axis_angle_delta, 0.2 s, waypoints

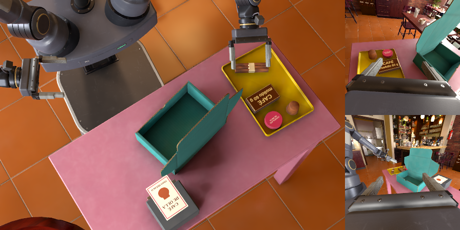R 320 -177 290, 42 90 -7, 90 -42 9, 110. L 501 408 162, 82 -34 -47, -32 -94 13, 110. Base. Camera 1080 -129 1813, -31 13 -94, 44 90 -2

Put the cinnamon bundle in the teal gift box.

right position: 0.0 0.0 0.0
left position: 1.7 0.3 -3.1; rotation: 0.00 0.56 0.83 10.9
